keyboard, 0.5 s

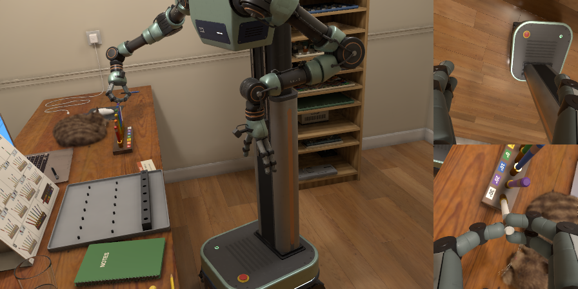R -513 546 1842, 4 84 -54, -78 -32 -54, 0, tips 0 -9 129, 12 8 130, -12 7 130. L 79 588 1190, 0 100 0, -46 0 89, 126, tips 0 75 145, 12 -74 147, -12 -74 147. Base. Camera 1429, -4 40 92, 100 9 0

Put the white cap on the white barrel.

R> d1 f8 s4
